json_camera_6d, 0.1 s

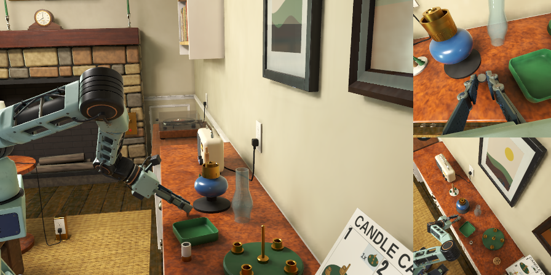R -71 214 1229, 78 53 34, 28 20 -94, 22. Camera 542, -3 -97 -24
{"arm": {"position": [-0.071, 0.214, 1.229], "rotation": [0.562, -0.827, -0.009, 0.279, 0.200, -0.939], "gripper": 0.022}}

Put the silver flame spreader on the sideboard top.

{"arm": {"position": [-0.071, 0.219, 1.231], "rotation": [0.562, -0.827, -0.008, 0.279, 0.199, -0.939], "gripper": 0.013}}
